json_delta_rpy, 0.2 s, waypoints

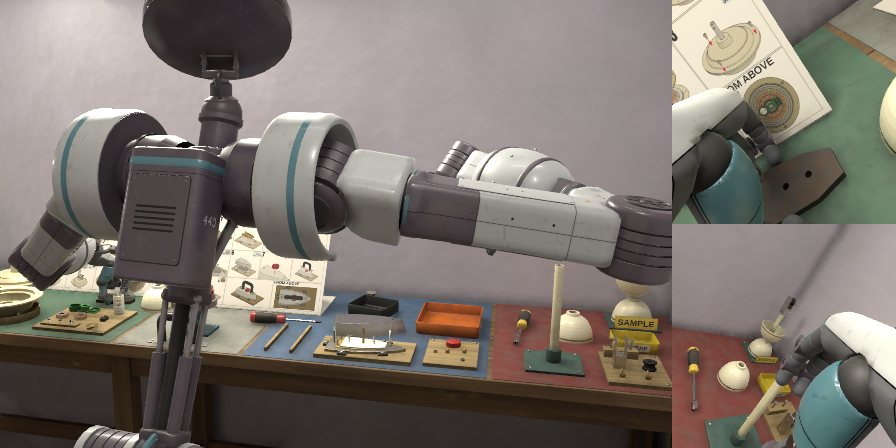R 584 -427 334, 28 -12 -95, 81 -51 30, 61, tips 21 17 153, 34 99 154, 9 99 154. L 757 779 12, -1 0 -100, -99 -11 1, 39, tips 22 -17 145, 22 -99 146, 9 -54 93. Base. Camera -988 -625 677, 92 35 -20, 35 -93 0

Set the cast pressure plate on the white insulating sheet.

{"right": {"position": {"x": 0.6, "y": 0.6, "z": -0.4}, "grip": 0.52, "thumb": {"thumb_x": -0.1, "thumb_y": 0.1, "thumb_z": 0.0}, "index": {"index_x": 0.0, "index_y": -0.2, "index_z": 0.0}, "middle": {"middle_x": 0.0, "middle_y": -0.1, "middle_z": 0.0}}, "left": {"position": {"x": -0.4, "y": 0.2, "z": -6.2}, "rotation": {"roll": 0.0, "pitch": 0.4, "yaw": 0.0}, "thumb": {"thumb_x": 0.2, "thumb_y": 0.3, "thumb_z": 0.1}, "index": {"index_x": 0.0, "index_y": -0.5, "index_z": 0.4}, "middle": {"middle_x": -0.1, "middle_y": -0.1, "middle_z": -0.1}}, "base": {"forward": 0.2, "left": -0.1, "turn_left": 0.0}}
